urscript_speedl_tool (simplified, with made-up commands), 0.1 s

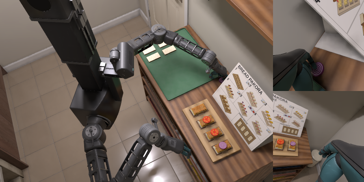R 4 1270 449, 0 100 0, 98 0 -21, 96, tips 15 -12 123, 21 106 124, 4 106 125, -13 107 122. L 319 1589 1040, -15 99 1, -98 -15 13, 36, tips 15 -12 112, 15 -82 113, 6 -43 74, -10 -41 66. Base. Camera 2404, -12 84 53, 99 14 0

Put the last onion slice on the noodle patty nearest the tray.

right: speedl(in_tool([0.000, 0.000, 0.000, 0.00, 0.00, 0.00]), a=5)
right: rq_move(0)
right: set_thumb([0.000, 0.000, 0.000])
right: set_index([0.000, 0.000, 0.000])
right: set_middle([0.000, 0.000, 0.000])
right: set_ring([0.000, 0.000, 0.000])
left: speedl(in_tool([0.033, 0.006, 0.001, 0.00, 0.00, 0.00]), a=5)
left: rq_move(158)
left: set_thumb([0.000, 0.000, 0.000])
left: set_index([0.000, 0.000, 0.000])
left: set_middle([0.000, 0.000, 0.000])
left: set_ring([0.000, 0.000, 0.000])
set_base([0.000, 0.000, 0.00])
